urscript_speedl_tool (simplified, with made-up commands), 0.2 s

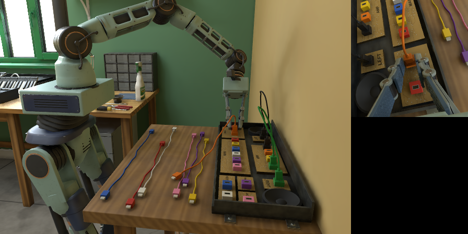R 214 331 1004, -11 76 -65, -99 1 17, 24. Base. Camera 384, 0 29 96, 100 1 0

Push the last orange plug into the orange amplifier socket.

speedl(in_tool([0.019, 0.001, -0.037, 0.10, 0.00, 0.02]), a=5)
rq_move(211)
set_base([0.000, 0.000, 0.00])
